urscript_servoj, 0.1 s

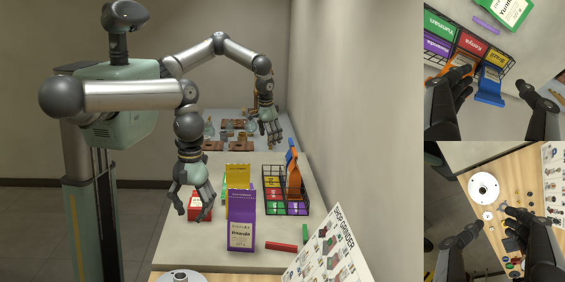R joints 131 63 -126 117 -84 16 139, 450 -361 274, 0 0 -100, 100 1 0, 38, tips 0 -29 145, 23 27 146, 0 27 147, -23 27 146. L joints 128 59 -133 110 -81 5 87, 486 422 236, 5 17 -98, -68 73 10, 79, tips 0 49 145, 23 -48 147, 0 -48 147, -23 -48 147. Torso joints 742. Base. Camera 844 -1321 821, -31 89 -32, 95 33 -1
servoj([2.2882, 1.0959, -2.1905, 2.0405, -1.4640, 0.2875, 2.4237]) # right
rq_move(178) # right
set_thumb([0.000, -0.029, 0.145]) # right
set_index([0.023, 0.027, 0.146]) # right
set_middle([0.000, 0.027, 0.147]) # right
set_ring([-0.023, 0.027, 0.146]) # right
servoj([2.2369, 1.0365, -2.3169, 1.9217, -1.4058, 0.0894, 1.5205]) # left
rq_move(95) # left
set_thumb([0.000, 0.049, 0.145]) # left
set_index([0.023, -0.048, 0.147]) # left
set_middle([0.000, -0.048, 0.147]) # left
set_ring([-0.023, -0.048, 0.147]) # left
set_torso([0.742])
set_base([0.000, 0.000, 0.0000])

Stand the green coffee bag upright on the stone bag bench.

servoj([2.2894, 1.0960, -2.1900, 2.0404, -1.4649, 0.2883, 2.4234]) # right
servoj([2.2306, 0.9736, -2.3428, 2.0401, -1.4112, 0.0802, 1.2282]) # left
rq_move(50) # left
set_thumb([0.000, 0.062, 0.145]) # left
set_index([0.023, -0.060, 0.147]) # left
set_middle([0.000, -0.060, 0.147]) # left
set_ring([-0.023, -0.060, 0.147]) # left
set_base([0.000, 0.000, 0.0001])
